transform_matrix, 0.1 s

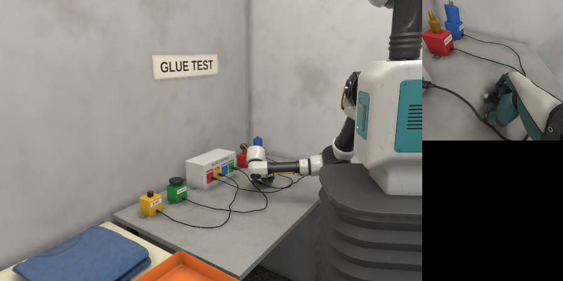R 341 -577 9, 28 -29 -92, -72 -69 0, 15, tips 18 26 107, 17 68 108, 6 43 74, -10 40 66, -21 39 60. Base. Camera 312 785 569, 18 -95 -25, -98 -17 -4
matrix: 0.635 -0.721 0.277 0.341 -0.662 -0.693 -0.286 -0.577 0.398 -0.002 -0.917 0.009; gripper: 0.015; thumb: 0.018 0.026 0.107; index: 0.017 0.068 0.108; middle: 0.006 0.043 0.074; ring: -0.010 0.040 0.066; little: -0.021 0.039 0.060
base: 0.000 0.000 0.000

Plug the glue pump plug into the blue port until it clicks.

matrix: 0.635 -0.721 0.277 0.339 -0.662 -0.693 -0.286 -0.576 0.398 -0.002 -0.917 -0.002; thumb: 0.017 0.026 0.107; index: 0.017 0.068 0.107
